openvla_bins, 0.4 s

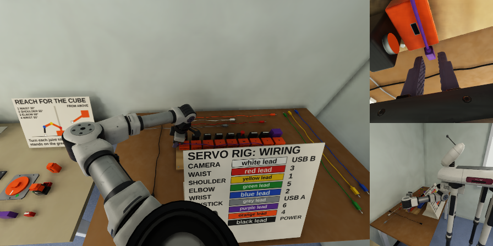R -53 109 758, -27 66 70, -2 72 -69, 21. Base. Camera 1476, 0 -69 -72

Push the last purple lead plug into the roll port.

128 132 133 128 128 128 48 128 128 128
